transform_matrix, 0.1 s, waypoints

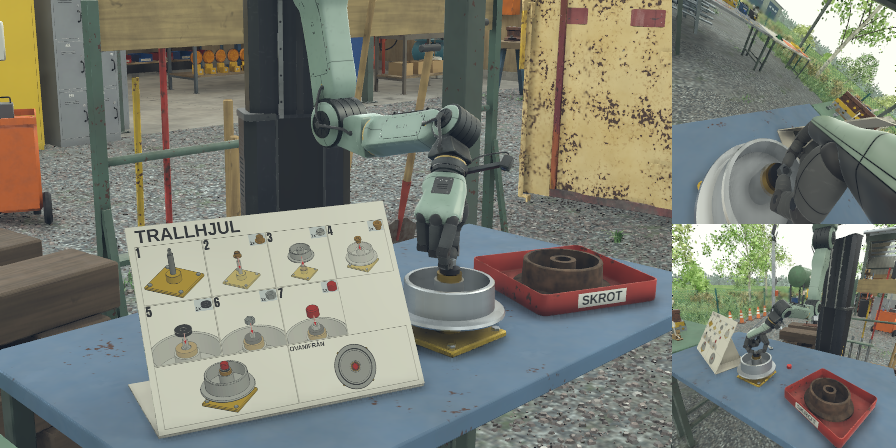R 589 98 128, 3 -1 -100, 80 -59 3, 5, tips 22 39 128, 24 71 130, 8 54 76, -14 52 68. Base. Camera 2029 -529 614, -93 27 -25, 28 96 0
matrix: 0.594 0.804 0.032 0.589 0.805 -0.593 -0.015 0.098 0.007 0.035 -0.999 0.128; gripper: 0.005; thumb: 0.022 0.039 0.128; index: 0.024 0.071 0.130; middle: 0.008 0.054 0.076; ring: -0.014 0.052 0.068
base: 0.000 0.000 0.000

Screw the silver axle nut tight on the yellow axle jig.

matrix: 0.942 0.337 0.011 0.588 0.337 -0.941 -0.032 0.100 0.000 0.033 -0.999 0.128; gripper: 0.000; thumb: 0.023 0.048 0.124; index: 0.026 0.061 0.125
base: 0.001 0.000 0.001
